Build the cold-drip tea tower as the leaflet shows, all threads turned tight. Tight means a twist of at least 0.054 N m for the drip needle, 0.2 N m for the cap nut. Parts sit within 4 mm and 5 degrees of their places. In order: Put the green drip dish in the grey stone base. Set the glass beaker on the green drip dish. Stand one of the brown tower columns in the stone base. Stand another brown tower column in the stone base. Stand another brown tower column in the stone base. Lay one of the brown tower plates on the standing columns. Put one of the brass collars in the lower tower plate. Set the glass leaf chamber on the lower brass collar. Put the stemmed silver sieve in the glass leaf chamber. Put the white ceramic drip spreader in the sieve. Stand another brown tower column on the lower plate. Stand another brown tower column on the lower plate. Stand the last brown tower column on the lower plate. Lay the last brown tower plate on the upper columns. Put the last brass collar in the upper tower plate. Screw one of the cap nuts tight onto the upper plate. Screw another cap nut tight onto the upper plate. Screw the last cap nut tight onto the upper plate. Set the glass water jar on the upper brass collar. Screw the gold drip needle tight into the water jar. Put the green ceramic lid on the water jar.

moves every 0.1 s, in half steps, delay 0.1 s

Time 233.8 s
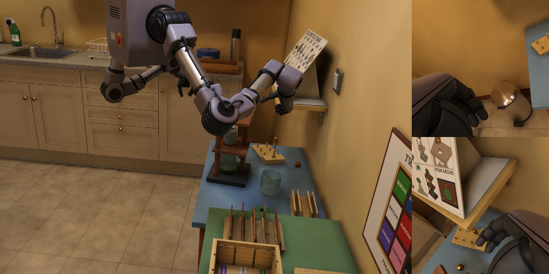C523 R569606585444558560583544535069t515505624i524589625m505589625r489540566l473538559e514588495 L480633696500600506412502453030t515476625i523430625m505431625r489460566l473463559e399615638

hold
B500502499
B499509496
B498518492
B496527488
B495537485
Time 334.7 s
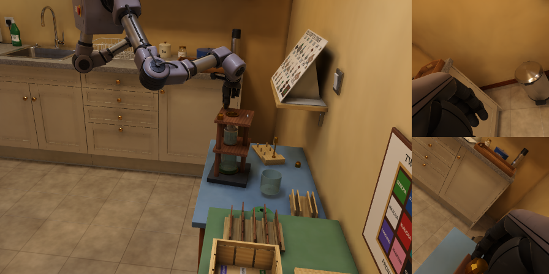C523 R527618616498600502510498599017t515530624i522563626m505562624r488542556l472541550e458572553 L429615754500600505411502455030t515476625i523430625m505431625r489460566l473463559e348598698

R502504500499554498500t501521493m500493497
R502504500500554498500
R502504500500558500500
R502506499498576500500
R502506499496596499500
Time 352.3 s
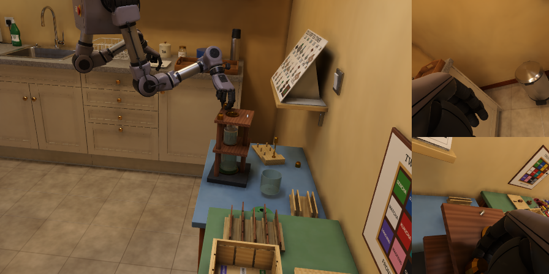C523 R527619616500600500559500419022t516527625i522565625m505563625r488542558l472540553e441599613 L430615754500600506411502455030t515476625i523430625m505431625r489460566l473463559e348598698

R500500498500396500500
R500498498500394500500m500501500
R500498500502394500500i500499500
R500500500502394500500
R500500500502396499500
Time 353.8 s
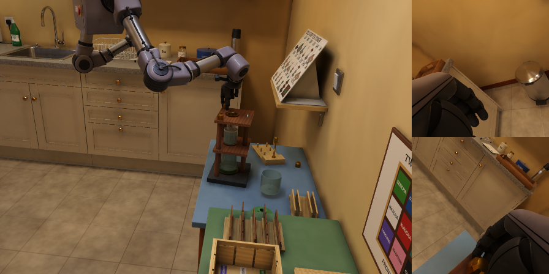C523 R527619616501600500479500598023t515528625i522567626m505564626r489540565l473538559e461575559 L430615754500600506411502455030t515476625i523430625m505431625r489460566l473463559e348598697

R500500500500542502500t503525491i499486496m500489495r500500497l500500498
R498502500498576501500t503530488i499485495m500487493
R498500500500596500500t504530488i499485495m500487494r500500497l500500497
R498500500500604498500t505528489r500500497l500500498
R498500501500602498500t505526490i499486496m500489495l500500498
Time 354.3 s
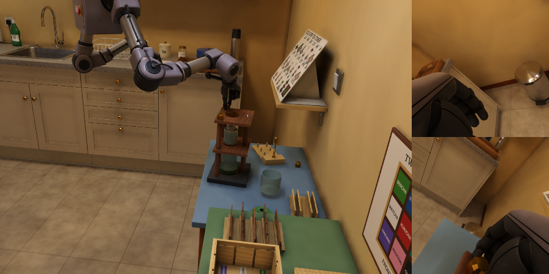C523 R527620616500600499533501594016t513531624i522564625m505562625r489540563l473538556e454573551 L430615754500600505411502455030t515476625i523430625m505431625r489460566l473463559e348598698

R500500502502604499500t505524491i499487496m500490495r500500497l500500498
R500500502502602499500t505521493i499489497m500492497r500501497l500500498
R500498502500604500500t505518494i499491497m500494497l500501498
R500498502498604500500t504516495i499492498m500495498r500501497l500501498
R501500502498604500500t503514496r500501498l500501498
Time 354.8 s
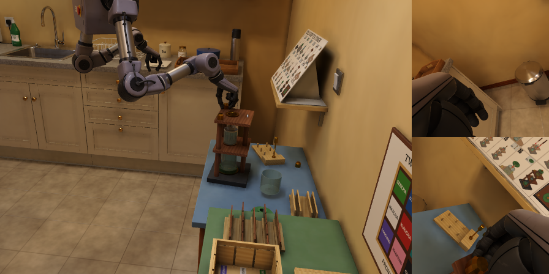C523 R527620616499600501596500528017t515531624i522564625m505562625r488541558l473538553e437589565 L429615754500600506411502455030t515476625i523430625m505431625r489460566l473463559e348598698

R501500502498606500500m500496498
R501498502498606500500r500501499l500501499
R501500502498604501500i499493498r500501499
R501500502498602501500l500501499
R501498502498600501500t502510497i500495498m500497499
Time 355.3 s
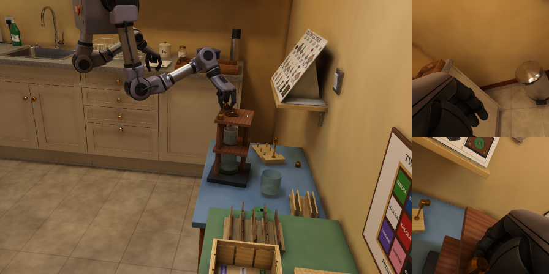C523 R527620616500600501579501438018t515530624i522564625m505561624r488543556l472539551e434600602 L429615754500600506411502455030t515476625i523430625m505431625r489460566l473463559e348598697

R502498500498582500500t501502500i500499500m500499500l500499500
R502498500498560500500t500499500i500501500m500501500r500499501l500499501
R502498500498532501500
Rt501500500i500501500m500501500
Rt501500500i500502500m500501500
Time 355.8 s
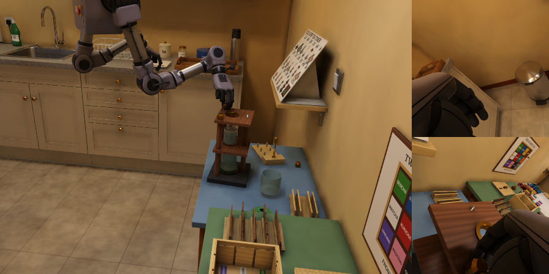C523 R527619616500600500535500406022t514527624i522565625m505563624r488542556l473539552e444598616 L430615754500600506411502455030t515476625i523430625m505431625r489460566l473463559e348598697

Rt501498500i500503500m500503500
R500500500t500498499
Rt500500499i500499500m500501500
R500500500500482500500t500501500i500499500m500501500r500499503l500499502
R500500500500460500500r500499505l500499505
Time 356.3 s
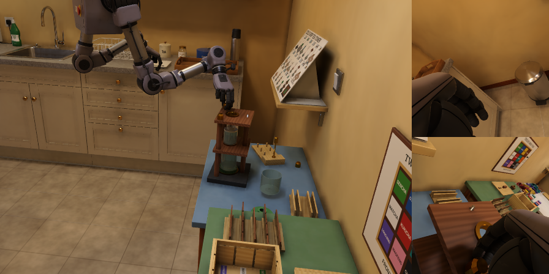C523 R527619616500600500536500407025t515526624i522567625m505566625r488542557l473539552e445597616 L430615754500600506411502455030t515476625i523430625m505431625r489460566l473463559e348598698

R498502500500434500500r500499505
R498502500500412500500m500501501r500499505l500500504
R499500498502400500500r500499504l500500503
R500498498502396499500
R500498500502396499500r500500502
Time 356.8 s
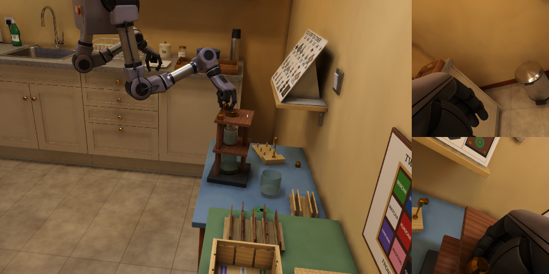C523 R527620616499600500589501454025t515527624i522567625m505567625r489540564l473538558e435600604 L430615754500600505411502455030t515476625i523430625m505431625r489460566l473463559e348598698

R500500500500396498500
R500500500502394499500
R500498500502398500500
R498498500501398502500
R500500500503394503500
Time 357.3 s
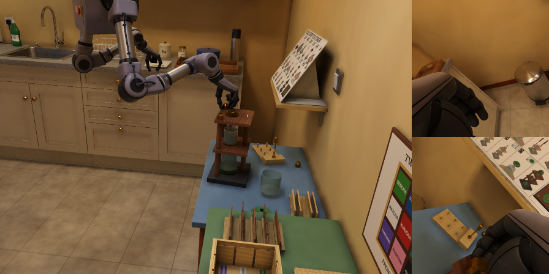C523 R527620616500600498589501546025t515527624i522567625m505567625r489540566l473538559e436590567 L429615754500600505411502455030t515476625i523430625m505431625r489460566l473463559e348598698

R500500498504398501500
R500498500504400501500l500500501
R500500500501398502500
R502500500501398502500t500501500m500499500
R500498500503410503500t500504500i500497500m500496500
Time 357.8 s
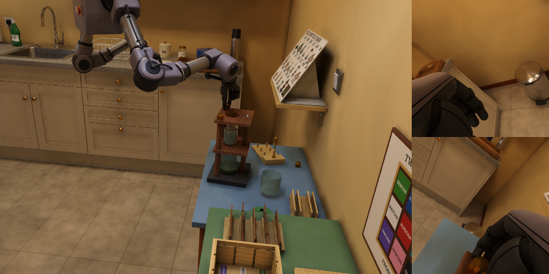C523 R527620616501600499515501599025t515527624i522567625m505567625r489540566l473538560e454573551 L430615754500600506411502455030t515476625i523430625m505431625r489460566l473463559e348598698

R498498501501428502500t501506499i500498500m500497499l500500499
R500498500500470502500t502520494i499491497m500491496r500500498l500500498
R500500500500520502500t503532487i499485495m500486493r500500497l500500497
R500500500500564500500t503533485i499485495m500487494
R500500500500590500500t504534485i499484495m500485494r500500497l500500498
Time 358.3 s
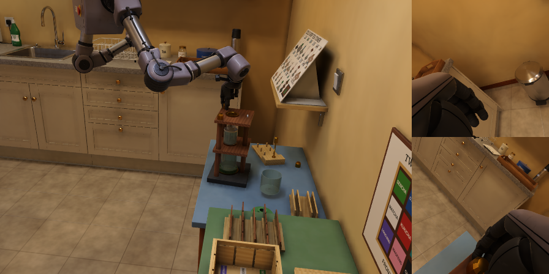C523 R527620616500600500489500599017t514531624i522563624m505563624r489540563l473538557e461576559 L430615754500600506411502455030t515476625i523430625m505431625r489460566l473463559e348598698

R500500500500600500500t504532486r500500497l500500498
R501500502500604500500t504530487i499485495m500486494l500500498
R501500502500602498500t504527489i499487495m500488495r500500497l500500498
R502500500500604498500t503523491i499490496m500490496l500501498
R502500500500602500500t503519493i499492497m500492497r500501497l500501498
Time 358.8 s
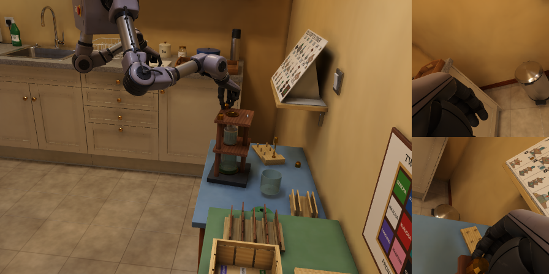C523 R527620616500600500572500569017t514531624i522563625m505563624r489540559l473538554e445578552 L429615754500600506411502455030t515476625i523430625m505431625r489460566l473463559e348598698

R502500500498606500500t502517495i499492498m500493498l500501498
R502500499498606500500l500501498
R502498499498602500500t502518494r500501499
R500500498496602501500t502517495i499493498l500501499
R500500498495602503500m500495498r500502499l500501499
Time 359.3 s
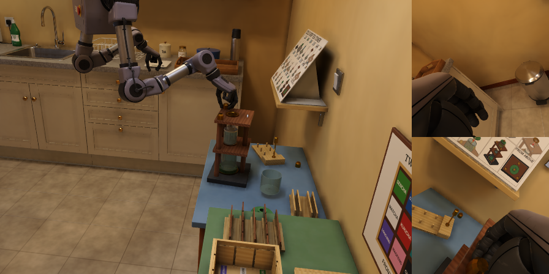C523 R527619616500600502599500489018t515530624i522563625m505562625r488541557l472540552e432598585 L429615754500600506411502455030t515476625i523430625m505431625r489460566l473463559e348598697

R500500500497606503500t501516495
R500500500498604501500t501515496i500494498
R500500498498588501500t500507498i500497499m500498499
R499498498498568501500t501500500i500501500m500499500r500499500
R499498498498526501500t500499500m500501500
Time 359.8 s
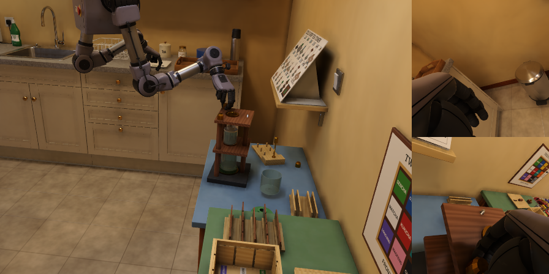C523 R527619616500600501547501412019t515529624i522564625m505563625r488543556l472540551e441599613 L430615754500600506411502455030t515476625i523430625m505431625r489460566l473463559e348598697

R500500500498478500500i500501500
R498502500500438500500t500500499i500501500m500501500
R500500500502412500500t500499500i500502500m500502500
R500500498500398500500t500499500
R500500498500394500500
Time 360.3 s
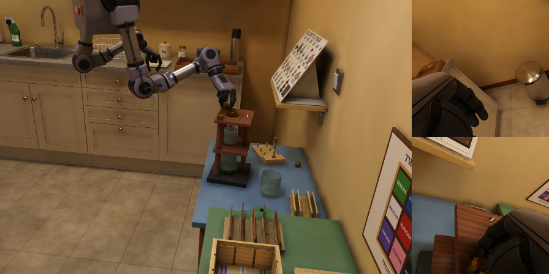C523 R527620616499600500578500438024t515527624i522567625m505565625r488542556l472540551e437600609 L430615754500600506411502455030t515476625i523430625m505431625r489460566l473463559e348598698

R500500500502396499500i500499500
R500498502502394499500
R500498502502394500500
R500498502502394500500r500500501l500499501
R498498500504394501500
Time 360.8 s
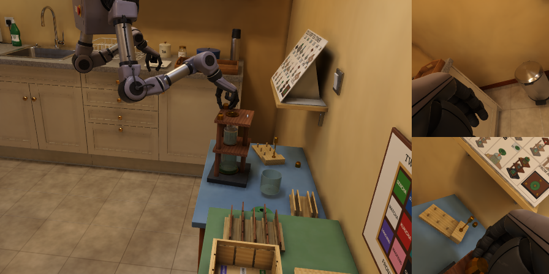C523 R527620616500600498596501527024t515526624i522566625m505565625r488542556l472540551e434594575 L430615754500600505411502455030t515476625i523430625m505431625r489460566l473463559e348598698

R498500501504394501500m500501500r500499502l500499502
R500500502504394501500l500500501
R500500502504396501500
R498498500504398501500
R498498500501398502500t500501500r500499505l500498504
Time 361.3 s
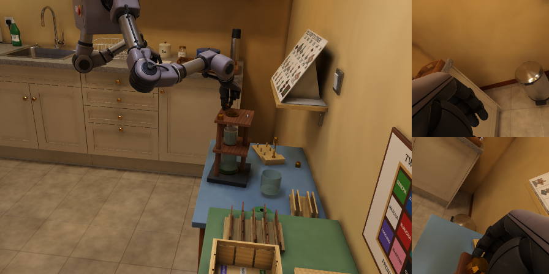C523 R527620616500600499534501594024t515527624i522566625m505566625r488541558l472540552e450574550 L430615754500600506411502455030t515476625i523430625m505431625r489460566l473463559e348598698

R500498502502408500500t500504500i500501500m500496500r500499508l501498507
R499498504502428500500t501511498i500495499m500495499
R498498501501472502500t502526490i499487496m500488495r500500501l500500501
R500498502501520502500t504538481i498480493m500483491r500500497l500500497
R500500500500560500500t504536483i499483494m500484492l500500497
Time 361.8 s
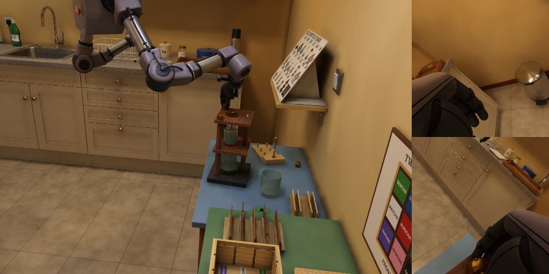C523 R527620616500600500480500598018t515531624i522564625m505563624r489540564l473538558e462576561 L430615754500600506411502455030t515476625i523430625m505431625r489460566l473463559e348598697

R500500502500588500500t505534484i499483494r500500497l500500498
R500498502500602500500t504530488i499485496m500485494r500500497l500500498
R501498502500602498500t504528488i499486495m500487494l500500498
R501500502500602498500t504526490i499487496m500488495r500501497l500501498
R502500500500602498500t503522492i499490496m500490496r500501497l500501498
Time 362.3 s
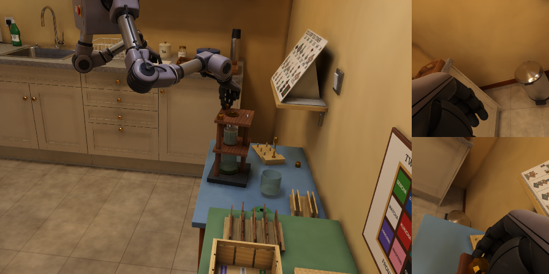C523 R527620616500600500558501581017t514531624i522564625m505563625r489540560l473538554e449575550 L429615754500600505411502455030t515476625i523430625m505431625r489460566l473463559e348598698

R502498500500604500500t503518494i499492497m500492497l500501498
R502498500500604500500t503516495i499493498m500493497r500501498l500501498
R502498499498604500500
R502500499498604500500t502518494i499492498r500502499l500501499
R502500500498604501500t502520493i499490497m500492497l500501499
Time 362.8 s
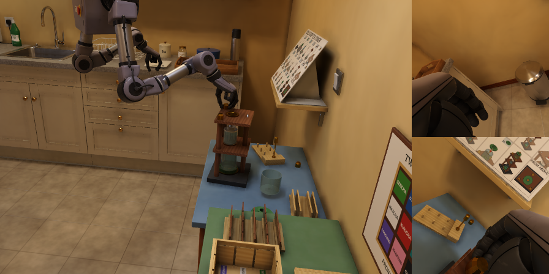C523 R527620616500600501600500499018t516531624i522564625m505563624r488542556l472539551e433595577 L429615754500600506411502455030t515476625i523430625m505431625r489460566l473463559e348598697

R502500500497604503500t502522492i499489497m500492497
R502500500495602503500t502523492
R500498500496602501500t502521493i499490497
R500498500498588501500t501510498i500496499m500497499
R500498498498570501500t501500500i500501500m500500499
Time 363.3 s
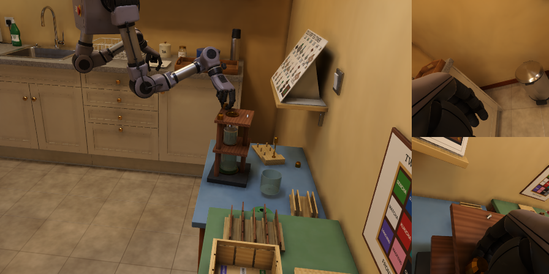C523 R527620616501600501559500419017t515530624i522564625m505562624r488543556l472540550e438600610 L430615754500600506411502455030t515476625i523430625m505431625r489460566l473463559e348598697

R500498498500544502500t500499500m500501500
R500500500500518502500i500501500
R500500500500504502500t501500499i500501500m500501500
Rt501500499i500502500m500502500
Rt501501500i500501500m500501500
